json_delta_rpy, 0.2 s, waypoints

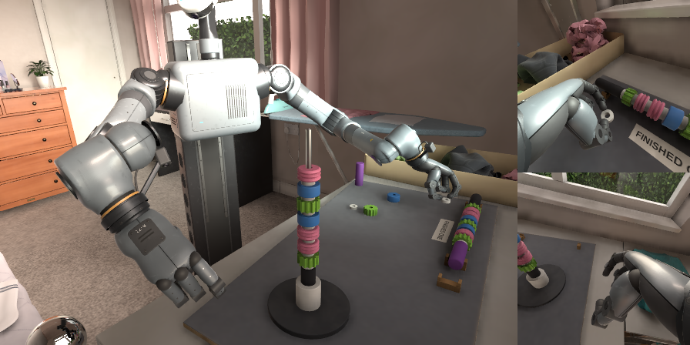R 739 -278 172, -16 39 -91, 98 18 -9, 30, tips 17 14 108, 27 78 109, 6 44 74, -13 40 67. L 577 504 50, 40 -10 -91, -9 -99 7, 7, tips 17 -29 108, 25 -61 109, 6 -44 65, -13 -42 57. Base. Camera 1146 -368 489, -85 40 -34, 44 89 -5

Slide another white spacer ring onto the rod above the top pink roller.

{"right": {"position": {"x": -0.1, "y": -0.3, "z": -0.1}, "thumb": {"thumb_x": 0.1, "thumb_y": -0.8, "thumb_z": 0.0}, "index": {"index_x": -0.4, "index_y": 0.0, "index_z": 0.0}, "middle": {"middle_x": 0.0, "middle_y": 0.7, "middle_z": -0.4}, "ring": {"ring_x": -0.2, "ring_y": 0.0, "ring_z": 0.1}}, "left": {"position": {"x": 2.7, "y": -11.4, "z": 6.9}, "rotation": {"roll": 0.0, "pitch": 0.0, "yaw": -1.8}, "grip": 0.00, "thumb": {"thumb_x": 1.4, "thumb_y": -5.9, "thumb_z": -2.4}, "index": {"index_x": -1.0, "index_y": 8.0, "index_z": -4.0}, "middle": {"middle_x": 0.0, "middle_y": -1.0, "middle_z": -1.5}, "ring": {"ring_x": 0.1, "ring_y": 0.0, "ring_z": -0.2}}}
